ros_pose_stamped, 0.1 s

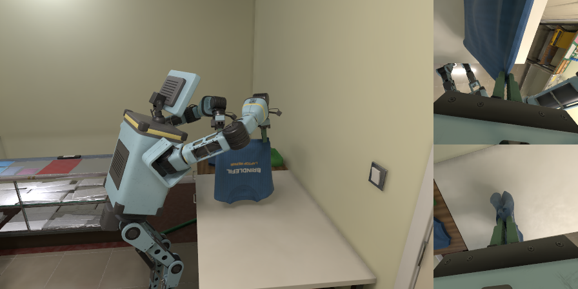R 551 -313 404, 11 -6 -99, -42 -91 1, 6. L 345 -212 405, -23 -49 -84, -35 -76 54, 7. Base. Camera -337 -1365 875, 47 82 -34, 87 -50 -1
right_pose: {position: {x: 0.5510, y: -0.3134, z: 0.4042}, orientation: {x: 0.975, y: -0.214, z: 0.062, w: 0.019}}
right_gripper: {position: 0.0060}
left_pose: {position: {x: 0.3449, y: -0.2124, z: 0.4054}, orientation: {x: 0.937, y: -0.207, z: -0.062, w: 0.275}}
left_gripper: {position: 0.0069}
base: {forward: 0.0000, left: 0.0000, turn_left: 0.000}

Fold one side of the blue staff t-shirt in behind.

right_pose: {position: {x: 0.5510, y: -0.3150, z: 0.4041}, orientation: {x: 0.975, y: -0.214, z: 0.063, w: 0.018}}
right_gripper: {position: 0.0044}
left_pose: {position: {x: 0.3443, y: -0.2136, z: 0.4054}, orientation: {x: 0.937, y: -0.206, z: -0.062, w: 0.276}}
left_gripper: {position: 0.0049}
base: {forward: -0.0001, left: 0.0042, turn_left: 0.003}
